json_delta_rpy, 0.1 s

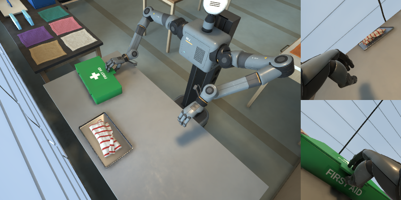R 561 -399 73, 69 -9 -72, 71 -8 70, 29, tips 17 24 124, 26 69 125, 6 71 125, -15 70 121. L 497 297 183, 20 -1 -98, -98 2 -20, 26, tips 17 -26 123, 25 -68 124, 6 -68 124, -14 -68 121. Base. Camera 1020 595 1106, -40 -45 -80, -77 63 3

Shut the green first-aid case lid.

{"right": {"position": {"x": -0.6, "y": 0.2, "z": 1.6}, "thumb": {"thumb_x": -0.1, "thumb_y": -4.9, "thumb_z": 0.0}, "index": {"index_x": 1.0, "index_y": 5.9, "index_z": 0.0}, "middle": {"middle_x": 0.0, "middle_y": 5.3, "middle_z": 0.2}, "ring": {"ring_x": -0.3, "ring_y": 5.1, "ring_z": 0.1}}, "left": {"grip": 0.34, "thumb": {"thumb_x": 0.1, "thumb_y": 6.1, "thumb_z": 0.0}, "index": {"index_x": 0.7, "index_y": -5.2, "index_z": -0.1}, "middle": {"middle_x": 0.0, "middle_y": -5.5, "middle_z": -0.1}, "ring": {"ring_x": -1.5, "ring_y": -6.2, "ring_z": -0.2}}}
